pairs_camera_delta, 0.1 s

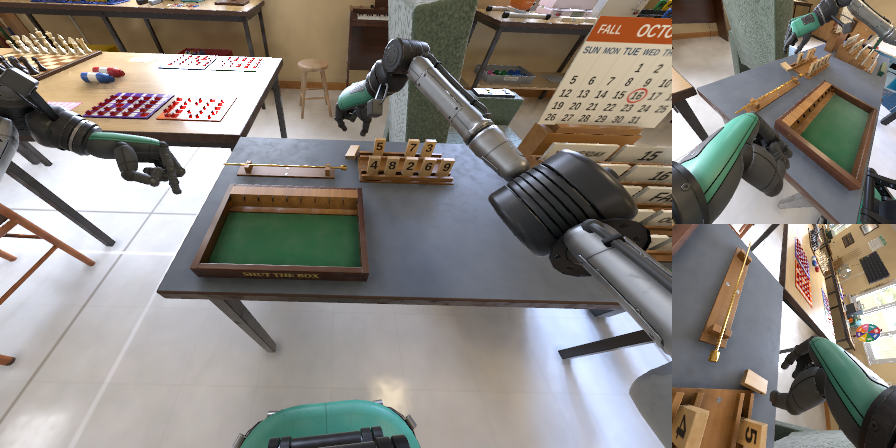R 46 -253 599, 11 34 93, -90 -36 24, 23, tips 15 20 125, 15 73 125, 6 43 74, -10 41 66, -22 39 59. L -316 -68 437, 50 83 24, -58 53 -62, 0, tips 21 -44 81, 18 -48 125, 6 -43 74, -10 -40 66, -22 -39 60. Base. Head -5 33. Camera 387, 3 -63 -77

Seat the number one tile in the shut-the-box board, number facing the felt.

R: position x=+6 y=+0 z=+21 rotation rx=+4.2 ry=-1.3 rz=-7.9 grip=+1 thumb thumb_x=+0 thumb_y=+0 thumb_z=+0 index index_x=+0 index_y=+0 index_z=+0 middle middle_x=+0 middle_y=+0 middle_z=+0 ring ring_x=+0 ring_y=+0 ring_z=+0 little little_x=+0 little_y=+0 little_z=+0 | L: thumb thumb_x=+0 thumb_y=+0 thumb_z=+0 index index_x=+0 index_y=+0 index_z=+0 middle middle_x=+0 middle_y=+0 middle_z=+0 ring ring_x=+0 ring_y=+0 ring_z=+0 little little_x=+0 little_y=+0 little_z=+0 | base forward=+0 left=+0 turn_left=+0.0
